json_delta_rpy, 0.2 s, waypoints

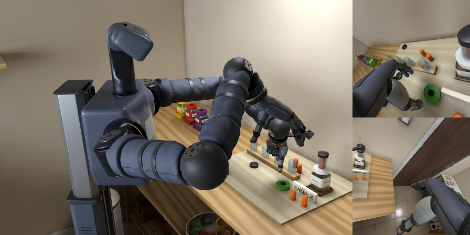R 487 -149 389, 0 0 -100, 100 0 0, 96, tips 15 -12 123, 21 106 124, 4 106 125, -13 107 122, -28 104 102. L 570 216 105, -1 0 -100, -15 -99 0, 69, tips 15 -5 125, 24 -88 125, 6 -89 125, -10 -41 66, -22 -39 59. Base. Camera 323 -1098 857, -10 92 -39, 99 9 -5

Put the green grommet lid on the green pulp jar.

{"right": {"position": {"x": -0.4, "y": 1.0, "z": 0.0}}, "left": {"position": {"x": 11.2, "y": -14.1, "z": -35.0}, "rotation": {"roll": 0.1, "pitch": -0.5, "yaw": 8.5}, "grip": 0.72, "thumb": {"thumb_x": 0.5, "thumb_y": 0.4, "thumb_z": 0.0}, "index": {"index_x": 0.0, "index_y": -0.2, "index_z": 0.0}, "middle": {"middle_x": -0.2, "middle_y": -0.1, "middle_z": 0.0}, "ring": {"ring_x": 0.0, "ring_y": 0.0, "ring_z": 0.1}, "little": {"little_x": 0.4, "little_y": -0.2, "little_z": -0.9}}}
